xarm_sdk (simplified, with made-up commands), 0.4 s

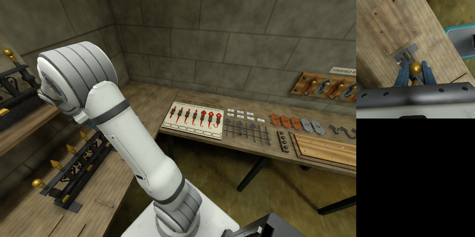R 597 15 264, -2 -25 -97, -100 7 0, 26. Base. Camera -21 89 774, 48 -53 -70, -74 -67 0
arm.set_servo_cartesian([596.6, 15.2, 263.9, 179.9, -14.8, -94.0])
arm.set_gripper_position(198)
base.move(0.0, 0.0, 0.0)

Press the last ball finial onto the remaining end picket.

arm.set_servo_cartesian([636.9, -6.7, 270.3, 179.3, -15.1, -93.8])
arm.set_gripper_position(0)
base.move(-0.2, 0.0, 0.0)
